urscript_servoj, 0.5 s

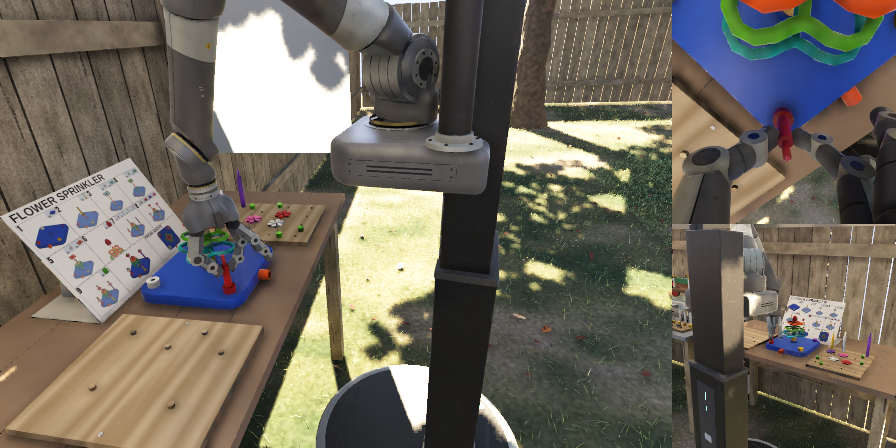R joints -58 51 -34 124 54 33 92, 424 182 89, -4 -4 -100, -57 -82 5, 10, tips 0 -16 175, 30 99 175, 0 17 177, -30 99 175. Torso joints 917. Base. Camera -104 833 559, 32 -84 -43, -94 -33 -5
servoj([-1.0203, 0.8863, -0.5942, 2.1579, 0.9347, 0.5760, 1.6002])
rq_move(239)
set_thumb([0.000, -0.016, 0.175])
set_index([0.030, 0.099, 0.175])
set_middle([0.000, 0.017, 0.177])
set_ring([-0.030, 0.099, 0.175])
set_torso([0.917])
set_base([0.000, 0.000, 0.0000])

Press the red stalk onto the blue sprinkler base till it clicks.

servoj([-1.0076, 0.9051, -0.5790, 2.1454, 0.9519, 0.5670, 1.5919])
rq_move(255)
set_thumb([0.000, 0.009, 0.162])
set_middle([0.000, -0.024, 0.154])
set_base([0.000, 0.000, 0.0002])
